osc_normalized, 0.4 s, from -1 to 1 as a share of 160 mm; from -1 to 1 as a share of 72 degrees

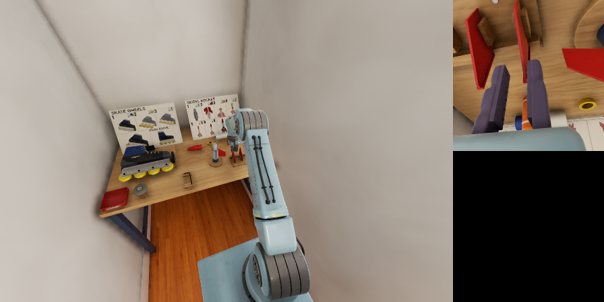R 687 -113 99, -1 -1 -100, 0 100 -1, 20. Camera 19 158 742, 70 -24 -67, -32 -95 0

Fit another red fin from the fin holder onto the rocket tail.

[0.001, -0.023, -0.070, 0.000, 0.000, 0.000, 0.44]
